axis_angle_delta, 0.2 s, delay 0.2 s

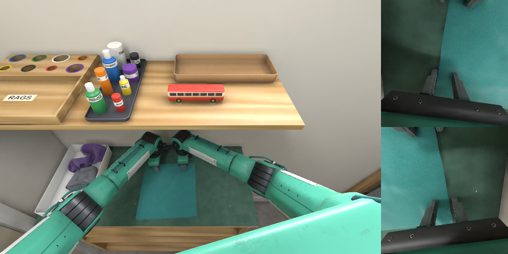R 613 -103 853, 0 1 -100, 98 -20 0, 32. L 634 30 853, 0 2 -100, -98 20 0, 32. Base. Camera 132 -20 1690, 64 -16 -75, -24 -97 0

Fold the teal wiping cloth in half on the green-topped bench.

right position: -1.1 0.2 -0.3; rotation: -0.09 -0.99 0.11 0.5; gripper: 1.1
left position: -1.2 0.2 -0.3; rotation: -0.98 0.10 -0.18 0.6; gripper: 1.1
base: 0.0 0.0 0.0
